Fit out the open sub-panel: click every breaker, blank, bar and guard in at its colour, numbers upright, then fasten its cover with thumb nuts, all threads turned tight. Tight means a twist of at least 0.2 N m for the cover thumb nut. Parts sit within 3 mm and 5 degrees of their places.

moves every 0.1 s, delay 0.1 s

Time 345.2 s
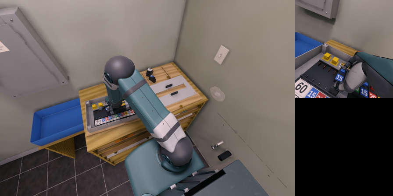C554 R422695371467593487466501594026t516518624i516574625m506544563e477566328 E476554

R501501500
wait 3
Rt500505499i500494499
Rt500499500i500499500
Rt500498500i500502500
Rt500496500i500504500
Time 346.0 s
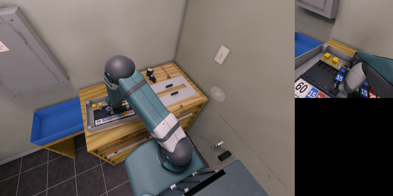C554 R423695371467593487466501594027t515518624i515575625m506544563e478565328 E476554

Rt500494500i500506500m500499503
Rt500493500i500506500m500500506
Ri500506500m500500506
Rt500495500i500505500m500500506
Rt500499500i500505500m500500505
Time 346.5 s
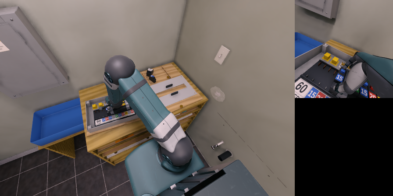C554 R423695371467593487466501594034t516513624i515580625m506544567e478565328 E476554

Rt500501500m500500504
Ri499503500m500500503
Ri499501500
Rt500501500i500497500
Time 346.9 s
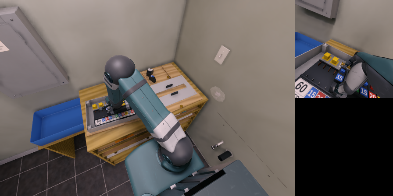C554 R423695371467593487466501594039t515511624i515585625m506544573e478565328 E476554

hold
hold
R500493500i500498500
R500486503t500505500i500499500
R502483515500505503500t500502500i500498500
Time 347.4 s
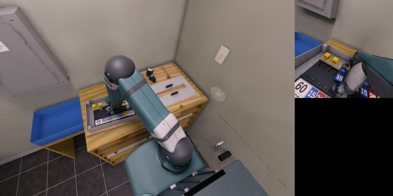C554 R423694371467593487466501594037t515512624i515583625m506544574e478565327 E476554

R505486530500510506500t500506500i500494500m500500499
R507494547499514509500i500495500m500499500
R508501558499517510500i500495500m500499500
R509505562499518512500t500503500i500495500m500500501
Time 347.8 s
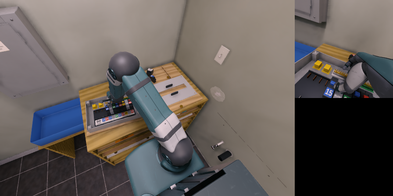C554 R424688380460591491475499597031t515516624i515579625m506544574e482564330 E476554

R510506563500518513500t500503500
R510506563501517513500t499500500i500499500
R510506562501516512500t500504500i500496500m500500499
R509506558501514512500t500502500i500499500m500500499
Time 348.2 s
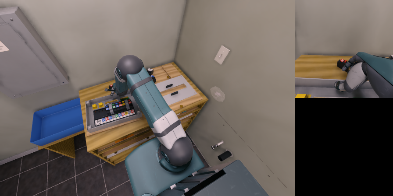C554 R426690409443582503504498600024t515519624i515574625m506543575e485574341 E476554

R509506551501512511500t500503500i500496500
R507504538501509508500t500499500i500501500
R505503524501506505500t499500500i499500500m500500501
R503501512i500501500
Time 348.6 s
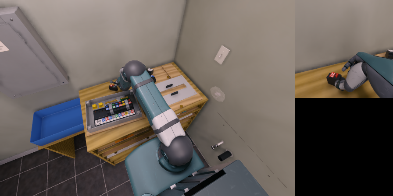C554 R429692430433573514521500598021t515521624i515571625m506543574e487586348 E476554

hold
hold
R501500500t501500500
R500501500500500500500
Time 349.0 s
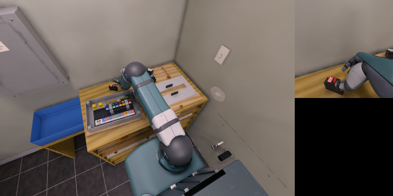C554 R429692433432571516523500597022t515521624i515572625m506543575e487588349 E476554

R493504501500499500500
R486509503
R481518504500498500500
R480524504500498500500
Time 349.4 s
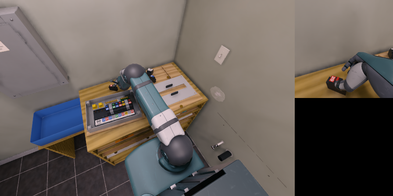C554 R425695434431571515522500598022t515521624i515572625m506543575e486590349 E476554

R487523503
R496517501
R500509500
hold
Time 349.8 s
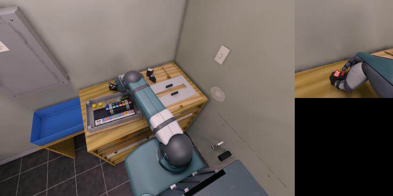C554 R421704435431571514520500598022t515521624i515572625m506543575e483600350 E476554

R500500500500500500500
Rt500505500i500496500
hold
Ri500496500
Rt500504500i500495500
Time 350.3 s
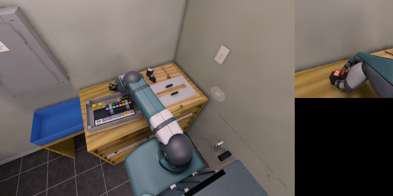C554 R421704435431571514520500598019t516523624i515571625m506543575e483601351 E476554

Rt500504500
Ri500495500
Rt500504500i500495500
Rt499500500i500499500
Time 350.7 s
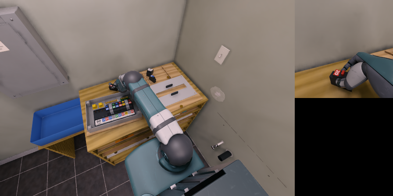C554 R421704435431571514520500598012t516528624i516566625m506543575e483601351 E476554

Rt500504499i500497499m500500499
Rt500508498i501493498m500500497
hold
Rt501509498i501492498m500500497
Rm500500497
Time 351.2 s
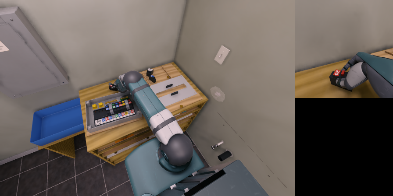C554 R421704435431571514520500598010t515529624i516564625m506543572e483601351 E476554

Rm500500497
Rm500500497
R500500500500499499500
R500500500499497495500m500500497
R499499501499493489500
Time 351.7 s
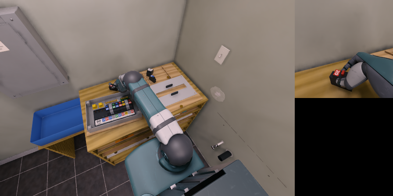C554 R421704435431571514520500598010t516529624i516564625m507544568e483601351 E476554

R497499502498487481500
R496498503498482475500t500508498m500500497
R495499502499478474500
R495499501502476475500
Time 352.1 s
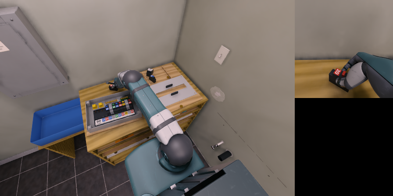C554 R420704435446584504506499600010t517529624i516564625m507544566e483600350 E476554

R496500500504474476500t499508498m500501498
R496500500506472478500
R496500500508472480500
R496501499509472481500
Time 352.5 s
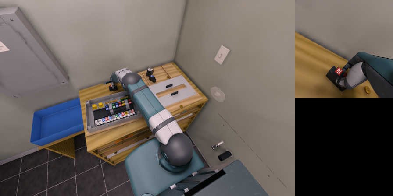C554 R420704435484599495465499594010t517529624i515564625m507544563e482604350 E476554

R496501497511471482500
R497502497513471484500
R498502496516472485500
R498502496518472486500
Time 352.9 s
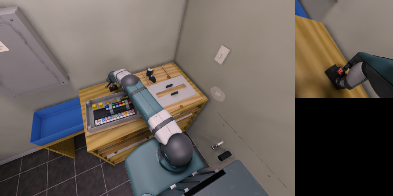C554 R420704435507600507434500575010t517529624i515564625m507545563e480606349 E476554

R499503496520473487500t498508498
R499504495522475488500
R500504495524477490500
R501505495525480492500
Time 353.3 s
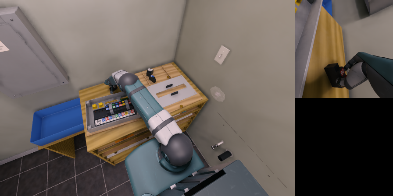C554 R419704434518589543408500539010t516529624i515564625m507545562e478601347 E476554

R502504496521486494500
R501503497515491496500
R501502499508496498500
R501501500503499500500
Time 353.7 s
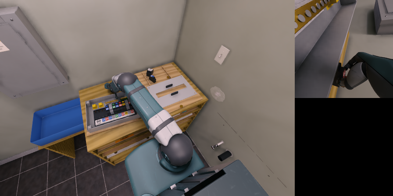C554 R420705434513570570402500518010t515529624i515565625m507545562e477600347 E476554

hold
R500501500
R500501500500500500500t500506499i501494499
Rt500502500i500498500
Rt500499500i500501500
Rt500497500i500503500
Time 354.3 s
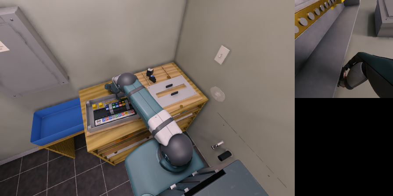C554 R420705434512568572401500516011t515529624i515565626m507545562e477600347 E476554

Rt500495500i500505500
Rt500493500i500507500m500499505
Rt500495500i500505500m500498507
R500499500i500502500m500498508
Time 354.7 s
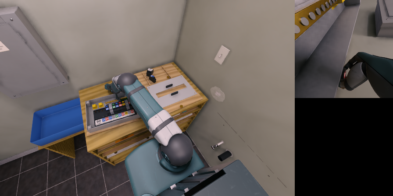C554 R420705434512568572401500516018t515524625i515570626m507544563e477601346 E476554

Rm500500506
Rm500501505
Rm500500502
Rm500500502
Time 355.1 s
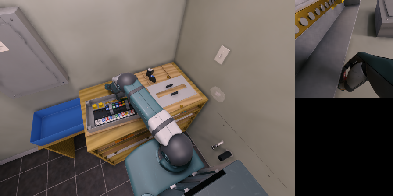C554 R420705434512568572401500517021t515522624i515572626m507543572e477600346 E476554

hold
hold
R500491500
R500482500499501501500t500495500i500505500
R502477500495506507500t500489500i500510500
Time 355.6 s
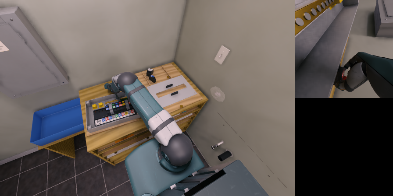C554 R420702434512568572401500517021t515522624i515572626m507543574e478599346 E476554

R504478501490512514500
R506484502486517519500t501493500m500501501
R506491503483520522500
R507496502483521523500
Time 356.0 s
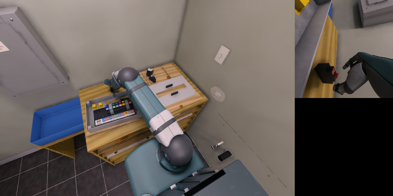C554 R421695434508581558408483536036t515511625i515582626m507543574e480592346 E476554

R507497502483522524500
R508498502484522524500
R508498502484522524500
R508499501484521524500
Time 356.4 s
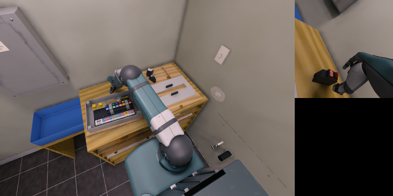C554 R424694434493593536434468568037t515511625i515582626m507544575e482590347 E476554

R509499501484522524500
R509499501485522524500
R509500501485522524500
R509501500485522524500
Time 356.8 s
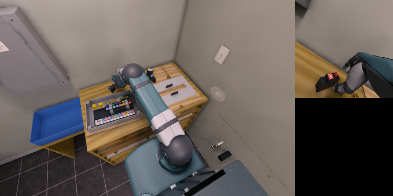C554 R426694433468593520471470591037t515511625i515582626m507544575e485589348 E476554

R509501500485522525500
R509501499485521525500
R509502499486520523500
R507501499489516518500
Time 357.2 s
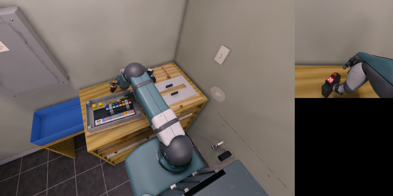C554 R429694433442580515509488599037t515511625i515582626m507544575e487588349 E476554

R505501500493511513500
R503500500496506507500
hold
R500500500
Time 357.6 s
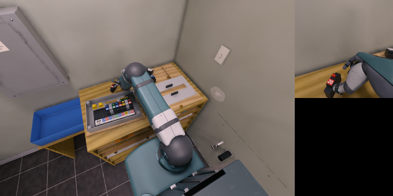C554 R430694433432571516523500597037t515511625i515582626m507544575e487588349 E476554

hold
R499500500
R494502502500499500500
R487507503500498500500
R481514504500497500500
R479517505500497500500
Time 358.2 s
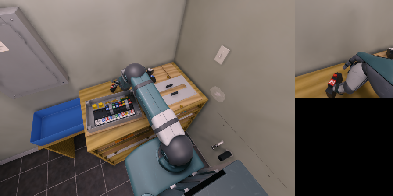C554 R428695433431571516523500597037t515511625i515582626m507544575e486591350 E476554

R486517504
R495513502
R500507500
hold
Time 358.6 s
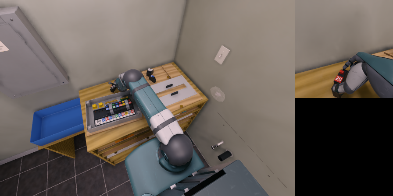C554 R421702435431571514520500598037t515511625i515582626m507544575e484599350 E476554

R500500500
Rt500507500i500496500
hold
Ri500495500
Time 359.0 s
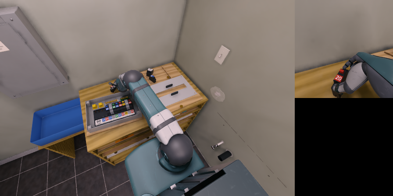C554 R421703435431571514520500598033t515514625i515580626m507544575e483600350 E476554

Rt500504500i500495500
Rt500499500i500494500
Rt500499500i500498500
Rt500504499i501495499m500500499
Rt500510498i501492498m500500497
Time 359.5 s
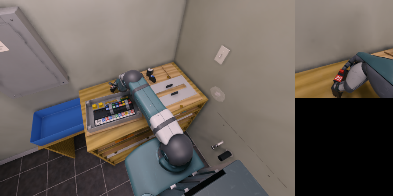C554 R421703435431571514520500598029t515516625i515575626m507544575e483600350 E476554

Rt500512498i501490498
Rm500500497
Rt501511499i501490499m500500497
Rm500500497
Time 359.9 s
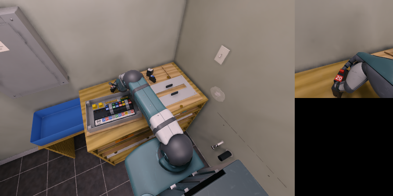C554 R421703435431571514520500598026t515518624i515575625m507544572e484600350 E476554

Rm500500497
R500500500500499499500
R500504500500498497500i501489498m500500497
R499506501500496494500
